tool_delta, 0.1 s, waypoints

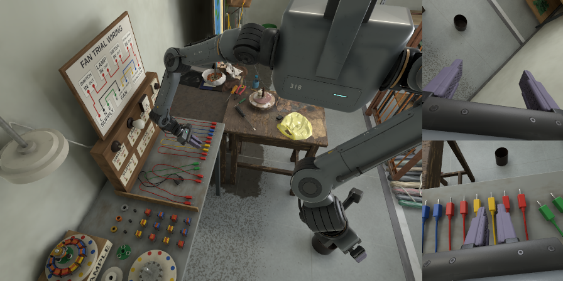R -107 988 818, 70 70 -12, -17 0 -99, 18. L 322 653 205, 52 85 2, 39 -22 -89, 94. Camera 1040, -3 76 65, 100 4 0

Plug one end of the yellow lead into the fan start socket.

R502498504500500500503 L499500500501500499500
